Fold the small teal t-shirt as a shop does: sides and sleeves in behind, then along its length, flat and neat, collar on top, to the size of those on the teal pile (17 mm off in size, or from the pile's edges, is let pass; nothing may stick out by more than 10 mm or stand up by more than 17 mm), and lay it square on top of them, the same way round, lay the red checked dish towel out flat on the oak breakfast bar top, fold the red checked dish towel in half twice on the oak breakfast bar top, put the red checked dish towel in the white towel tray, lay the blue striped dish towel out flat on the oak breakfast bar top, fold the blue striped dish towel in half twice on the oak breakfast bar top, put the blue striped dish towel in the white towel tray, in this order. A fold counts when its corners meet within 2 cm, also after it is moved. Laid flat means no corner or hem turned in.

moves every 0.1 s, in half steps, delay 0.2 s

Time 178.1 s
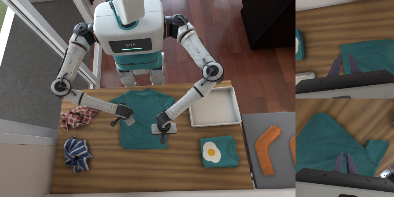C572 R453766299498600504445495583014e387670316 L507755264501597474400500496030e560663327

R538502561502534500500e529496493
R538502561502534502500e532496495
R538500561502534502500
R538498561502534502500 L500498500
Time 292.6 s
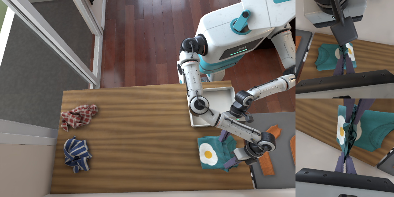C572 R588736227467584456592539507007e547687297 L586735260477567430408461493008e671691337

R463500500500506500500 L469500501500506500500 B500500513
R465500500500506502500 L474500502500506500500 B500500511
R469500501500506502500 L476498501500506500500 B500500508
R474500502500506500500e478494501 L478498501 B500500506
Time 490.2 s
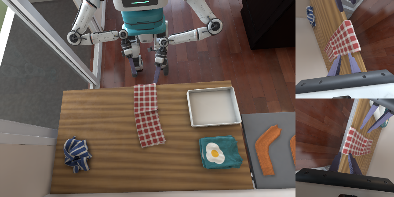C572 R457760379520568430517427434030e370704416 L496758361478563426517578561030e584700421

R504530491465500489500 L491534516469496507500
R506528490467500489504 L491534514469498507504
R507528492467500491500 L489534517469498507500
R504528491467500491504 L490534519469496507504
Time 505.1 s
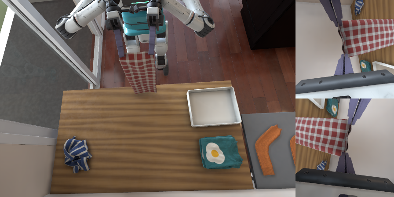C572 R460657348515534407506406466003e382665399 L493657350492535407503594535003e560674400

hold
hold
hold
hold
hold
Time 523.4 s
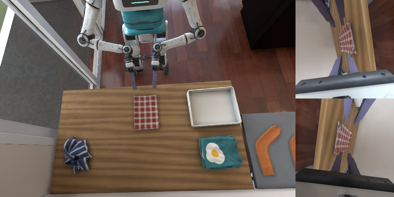C572 R460756346515538409506408462022e377723427 L493756348492538408503593537022e569730437

L501504496516504497500
L500506492527508492500
L500508490533510491500
L500510492533510491496
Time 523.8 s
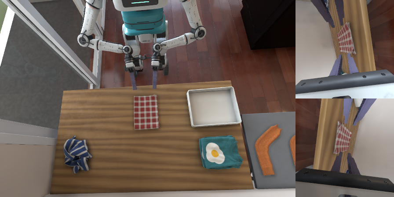C572 R460756346515538409506408462022e378723427 L493757347492542410505591542022e569729436

L502508491533510491500
L503508493535510492497
L503510493535510492500
L500510492533512491500
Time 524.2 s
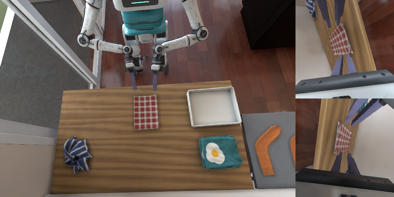C572 R460756346515538409506408462022e378723427 L494759345489566426517575564012e569721425

L500508492533510491500
L501508494533510491497
L501510494533510491500
L500508492533510493500
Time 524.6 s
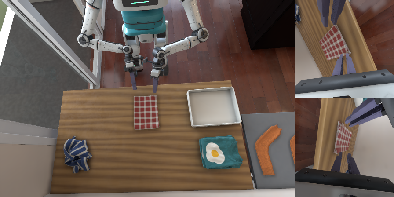C572 R460756346515538409506408462022e378723427 L494761343490583446527555579008e565714416

L502508491533510491500
L502508491533510491492
L500508492533510491500
L500508492533510491500
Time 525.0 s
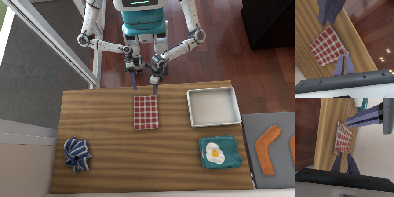C572 R460756346515538409506408462022e378723427 L494763342492594466536534587008e558709410

L502510491533510491500
L503508493531508491500
L503504495517504494500
hold
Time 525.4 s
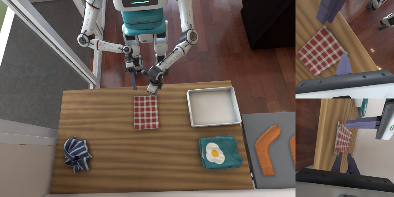C572 R460756346515538409506408462022e378723427 L494765340497600492545508589000e544701403

L504502499
hold
L500502500500500500500
hold
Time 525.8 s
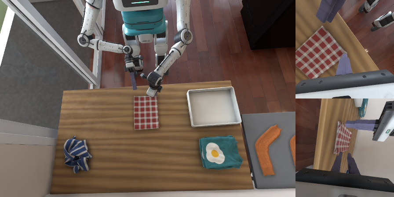C572 R460756346515538409506408462022e378723427 L495765339500600500546500589000e537697401

L498510498
L495526495
L498534498
L505534505
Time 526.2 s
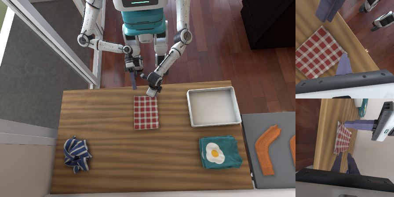C572 R460756346515538409506408462022e378723427 L494768339500600500547500588000e535698401

L508528507
L505516503
L500508500
hold
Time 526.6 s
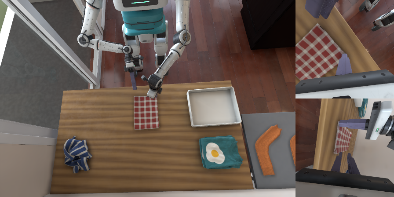C572 R460756346515538409506408462022e378723427 L495773340500600500547500589000e536700402

hold
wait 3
L500488502
L500474502
L500466500
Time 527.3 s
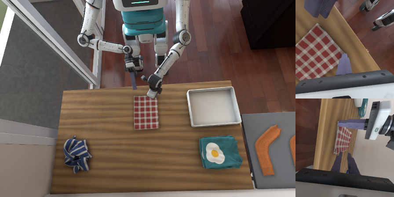C572 R460756346515538409506407462022e378723427 L495774340500600500547500589000e536700402

L502466500498500500500
L515466505491498504500
L532468513485494507500e590516519
L539470520482492510500
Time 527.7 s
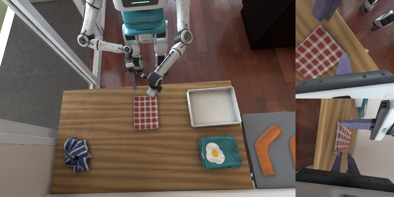C572 R460756346515538409506408462022e378723427 L495766340499600498546502589000e542700402

L537472520480492511500
L535470519479492509500
L533472517483494508500
L521482510491496506500
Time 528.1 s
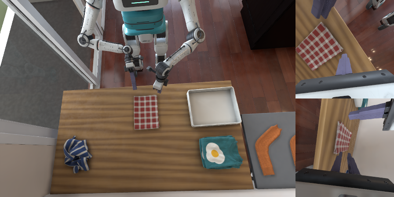C572 R460756346515538409506408462022e377723427 L504759344493598483540519590000e563704410

hold
hold
L498500500500502500500
hold
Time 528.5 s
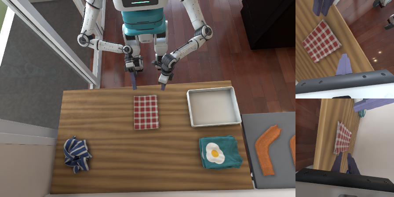C572 R460756346515538409506407462022e377723427 L508756346490597476537526589000e568705412

L490510494505502497500
L476524483513504493500
L464534477519506492500
L460538476521508491500
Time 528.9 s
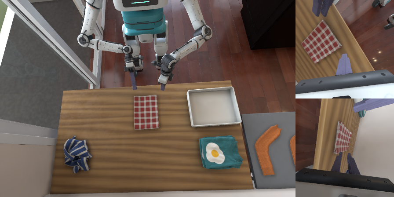C572 R460756346515538409506407462022e378723427 L507757345490597478538524589000e566705411

L462536476518508490500
L464534477516508490500
L471532482515506493500
L488532494
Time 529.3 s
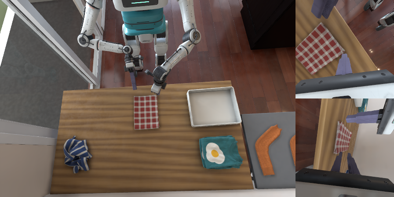C572 R460756346515538409506408462022e378723427 L497766340497600495545505589000e541699402

L501530506
L508522508
L506514509
L504508507
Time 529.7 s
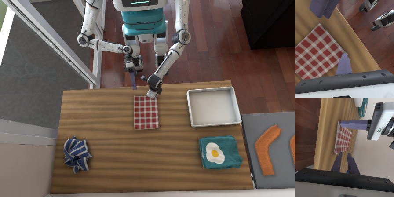C572 R460756346515538409506408462022e378723427 L495772339500600501547500588000e535699402

L501506506
hold
hold
hold
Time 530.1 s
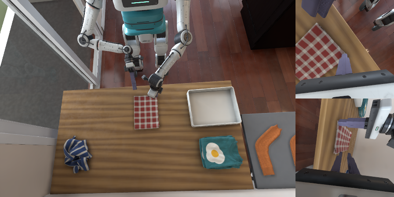C572 R460756346515538409506407462022e378723427 L496774340500600499547501588000e538701403

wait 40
L502490502
L502474502
L500466500
L502466502
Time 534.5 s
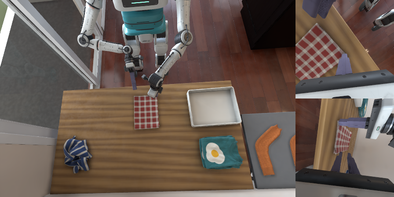C572 R460756346515538409506408462022e378723427 L496772340500600500547500588000e538701403

L518468506493496504500
L536468513483494508500
L545470517480492511500
L543470517480492511500
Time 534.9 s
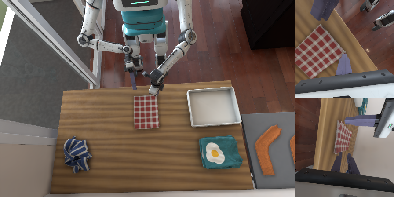C572 R460756346515538409506408462022e377723427 L500764342497600493544507589000e550701404

L539470518481494508500
L536472516483494508500
L523482509489496507500
hold
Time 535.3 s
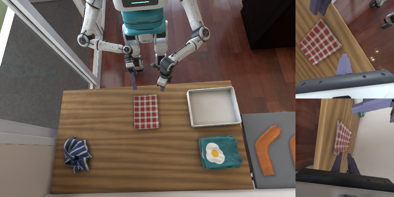C572 R460756346515538409506407462022e377723427 L509757345491597478538524589000e568705412

hold
L498502500
hold
L501500504 B501500500
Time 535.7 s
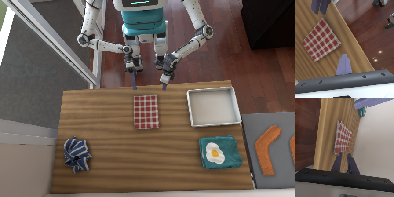C572 R460756346515538409506408462022e377723427 L510756346490597476537526589000e570705414

L500500508 B503500500
L501502512e507496503 B506500500
L499502515 B508500500
L498500517 B510500501
L499500523 B512500501
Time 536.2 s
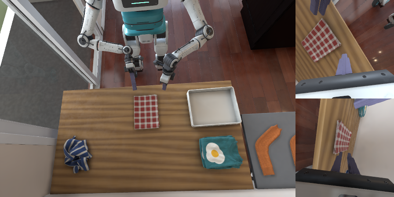C572 R460756345515538409506407463022e378723425 L510756346490597476538526589000e571705413

L499500525 B513500500
L498500527 B514500500
L498500529 B514500501
L498502529 B515500501
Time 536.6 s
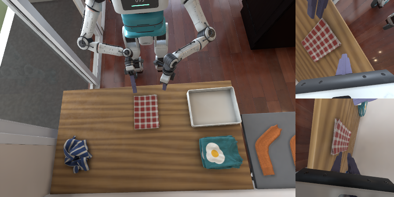C572 R460756339515538409506408462022e378723420 L510756346490597476537526589000e573706410

L498500529 B515500500
L498500529 B515500500
L498500527 B514500501
L499500525 B512500501
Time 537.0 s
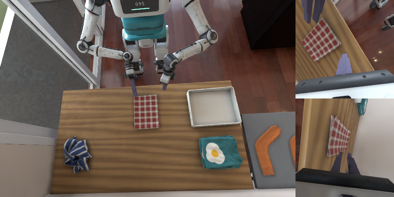C572 R461756333515538409506408462022e378723413 L510756346490596476537526589000e576707406

L498500521 B511500500
L498500519 B510500500
L499502515 B508500500
L500500510 B505500500
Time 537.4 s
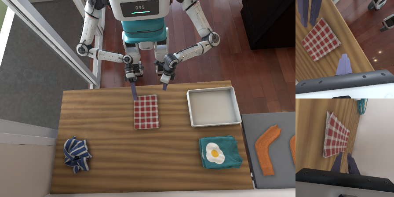C572 R461756327516538409506408462022e379723408 L510756346490597476537526589000e578708402

L499500506 B503500500
hold
L500500500
hold
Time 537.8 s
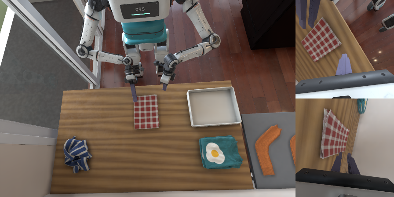C572 R462756324516538409506408462022e379723405 L510756345490597476537526589000e579708400

hold
hold
R509504494513502495512 L508504507485498505510
R518508488529506492524 L514506515471496508500
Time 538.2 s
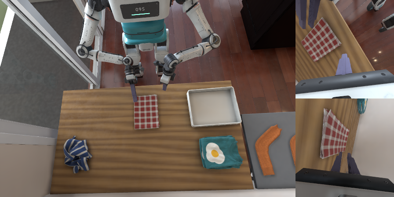C572 R462756324516538409506408462022e379723405 L510756346490597476537526589000e579708400

R524506487533506491500 L517506521467496509500
R522508487532506489532 L515506519465496510513
R519508485534506488500 L515508519466496512500
R522506487534506488512 L515508521468496511505
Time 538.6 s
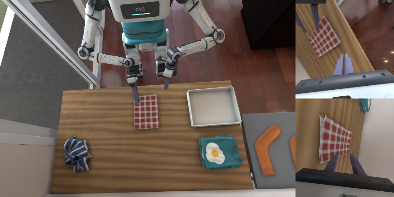C572 R466758321516557419497418442057e384721399 L514758349484587453532549581013e590711414

R522508489533506491500 L515506519467494509500
R522510487533506491511 L514506517467494509504
R522508487532506489500 L516506517465496510500
R522506487532506489512 L517506519465496510505
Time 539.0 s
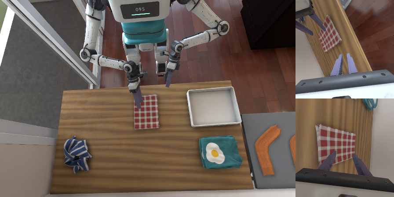C572 R470759319517572433489434426079e389719394 L516759353480573435525568569022e597712427

R522508487532506489500 L517504519465496510500
R520508487532506489512 L516504517465496510504
R520508487533506491500 L516506517465496510500
R522508487533506491512 L516504517465496510505
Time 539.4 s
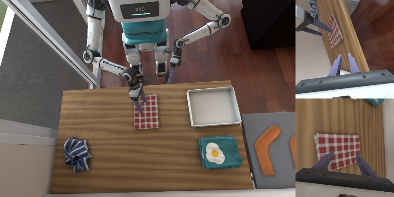C572 R475762315522586455479459411104e398714387 L520761358477549416515587547031e602712447

R522508487532506489500 L517504519465494510500
R522508487532506489512 L517504519465494510504
R522506487532506489500 L515504519465496510500
R520506487530506489500 L512502518467496509500
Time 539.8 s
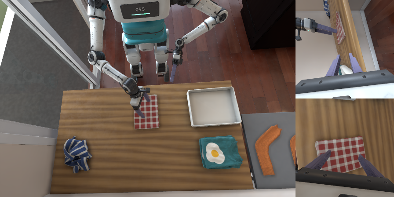C572 R480763313527593474473482405126e406711382 L524762362478528407508596527040e600714457

R511504493517504494500 L505500511479498507500
R503502497
hold
hold
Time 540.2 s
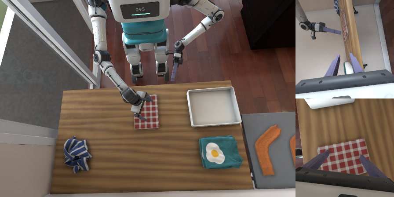C572 R483764311533594490470500405128e417705378 L526763365478508403502600508040e596718462

hold
hold
R498520500
R498538500
R500538500
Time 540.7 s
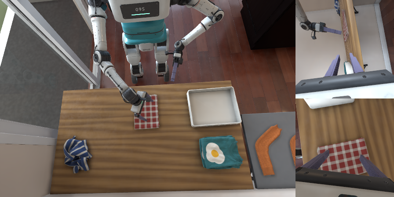C572 R483766311533594489470500405128e417706379 L526763365478508403502600508040e597718462

R500528500
R500518500
R500510500
hold
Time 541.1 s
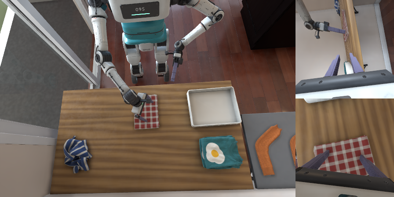C572 R483772311533594489470500405128e418708380 L526763365478508403502600508040e597718462

R500502500
R501502504500490502500
R500502508501478504500
R500502510501474504500
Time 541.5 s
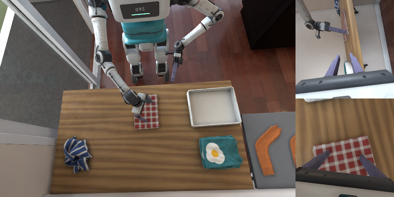C572 R483773311533594490471500404128e418708380 L526763365478508403502600508040e597718462

R500502510501474504500
R501502512501476504500
R501500512501476504500
R500502510501474504500
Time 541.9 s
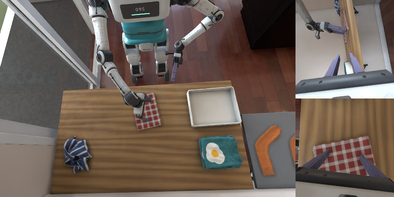C572 R483773314531595497492500400128e422705378 L526763365478508403502600508040e597718462

R500502510499474504500
R500500510499474504500
R500502510501474504500
R500502510501476504500
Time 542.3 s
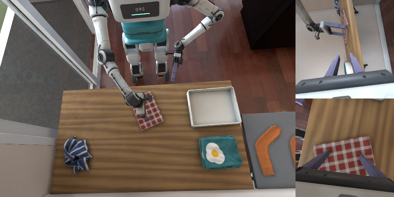C572 R483773316528596503512500401128e425702377 L526763365478508403502600508040e597718462

R500500510499478504500
R499502506498486502500
hold
hold
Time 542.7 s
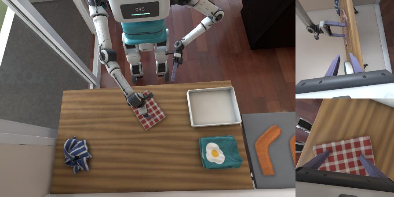C572 R483773318525597507526500404128e428701377 L526763365478508403502600508040e597718462

R499500504500488502500
R500502508499478504500
R500502510499474504500
R498500511498474502500
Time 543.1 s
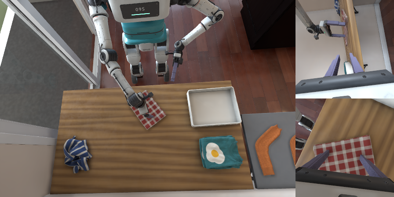C572 R483773318523597508533500406128e429700377 L526763365478508403502600508040e597718462

R498502511498474502500
R498502511499474504500
R500502510497476505500
R500502510497476503500
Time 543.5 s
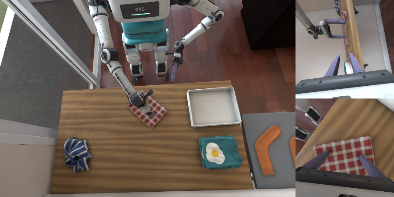C572 R483773321518598512553500415128e432698377 L526763365478508403502600508040e597718462

R498502511498474502500
R498502511498474502500
R498502509497476503500
R496502509497476503500
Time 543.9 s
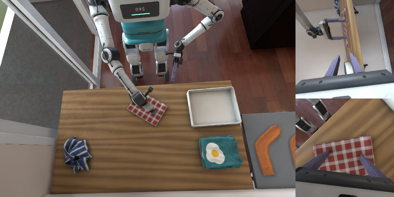C572 R483773323514598512567500426128e432698377 L526763365478508403502600508040e597718462

R496502511498474502500
R498502511498474502500
R500500508497474503500e496498499
R498502509497474503500e491498498
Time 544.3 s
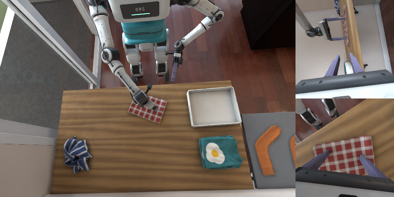C572 R482773325510599513580500440128e432699377 L526763365478508403502600508040e597718462

R498502509496476501500
R498500511498476500500
R498502511498474502500
R498502511497476503500
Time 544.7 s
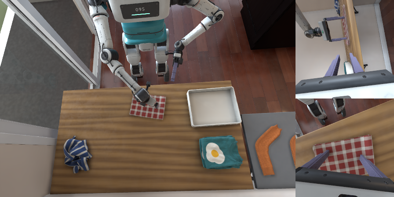C572 R482773327506599511590500456128e430699377 L526763365478508403502600508040e597718462

R498500519498486500500
R496502530
R497502533
R500500535
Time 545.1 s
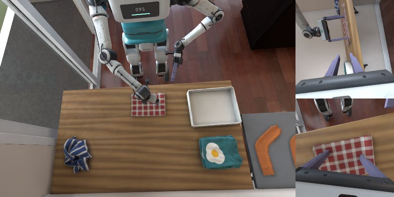C572 R482774332503599510595500469128e425702377 L526763365478508403502600508040e597718462

R500502535
R497502533
R498500535
R499500533
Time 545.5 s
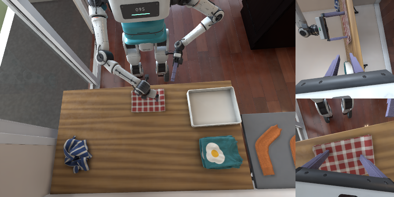C572 R481774338503599509595500469128e421705378 L526763365478508403502600508040e597718462

R500502518
R499502506
hold
hold
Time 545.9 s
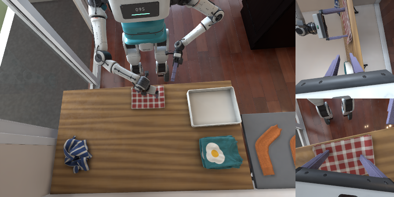C572 R481774344503599510595500469128e417708380 L526763365478508403502600508040e597718462

R499500515
R498500527
R499502531
R498502529
R498500519
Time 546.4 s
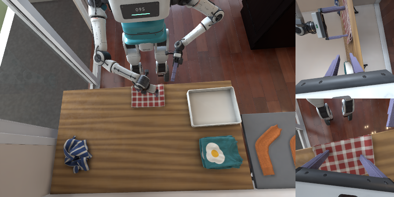C572 R481773347503599510595500469128e415710381 L526763365478508403502600508040e597718462

hold
R500502500
hold
hold
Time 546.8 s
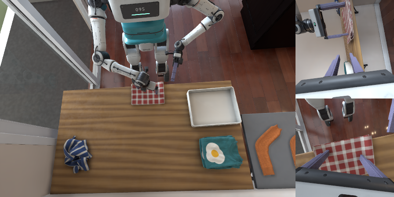C572 R481773351503599510595500469128e413710381 L526763365478508403502600508040e597718462

hold
R500476500
R500452500
R500442500
R500448500
